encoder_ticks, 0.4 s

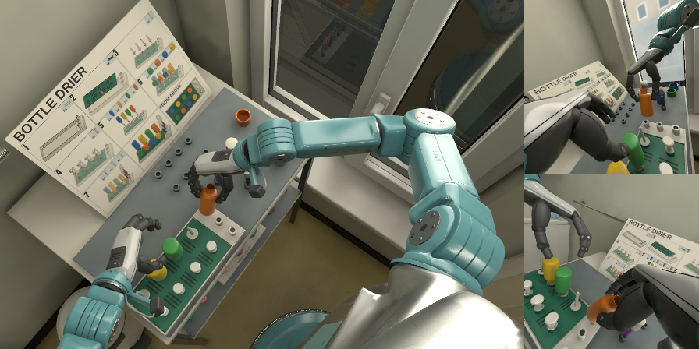R joints 25 54 -32 117 53 -52 38, 467 -202 129, -3 40 -92, 98 19 5, 29, tips 15 23 125, 21 67 126, 4 67 126. L joints 85 26 -101 95 68 -21 40, 486 -58 157, -14 -42 -90, -70 68 -21, 52, tips 15 -14 124, 21 -80 126, 4 -80 125. Torso joints 317. Base. Camera 216 -3 1035, 18 -31 -93, -85 -53 1
2336,2662,1685,3378,2650,1455,2475,29,15,23,125,21,67,126,4,67,126,3011,2345,897,3127,2818,1806,2507,52,15,-14,124,21,-80,126,4,-80,125,317,0,0,2048

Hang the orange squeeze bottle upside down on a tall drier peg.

2331,2622,1723,3314,2804,1548,2460,15,16,30,123,21,61,124,4,66,125,2915,2415,986,3097,3175,1917,2196,52,15,-13,124,21,-80,126,4,-80,125,317,0,0,2048
